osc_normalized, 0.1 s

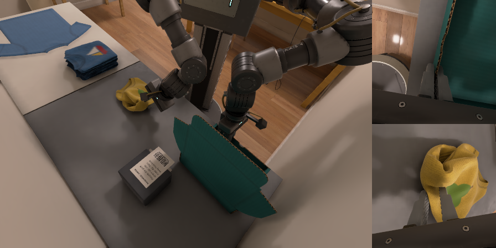R 482 -98 35, -7 -57 -82, -35 -75 56, 20. L 513 250 42, 8 16 -98, 91 -43 0, 3. Base. Camera 916 169 625, -56 -13 -82, -36 93 10

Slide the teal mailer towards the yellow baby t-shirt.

[0.009, 0.021, 0.011, 0.042, -0.016, 0.000, 0.64, 0.000, 0.000, 0.000, 0.000, 0.000, 0.000, 0.92, 0.000, 0.000, 0.000]
